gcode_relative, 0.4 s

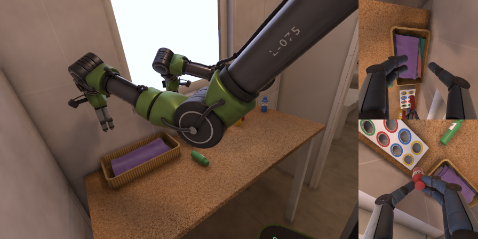R 638 -88 199, 0 1 -100, -33 95 1, 11, tips 0 -14 144, 12 15 146, -12 13 146. L 760 201 248, 17 -8 -98, 88 -43 19, 42, tips 0 30 145, 12 -29 147, -12 -29 147. Base. Camera 189 519 517, 52 -72 -45, -84 -53 -13

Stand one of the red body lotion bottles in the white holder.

T1 G91 G1 X-13.8 Y-39.5 Z-5.4 A1.2 B-0.5 C0.0 S0.0
T2 G91 G1 X0.0 Y0.0 Z0.0 A0.0 B0.0 C0.0 S42.1
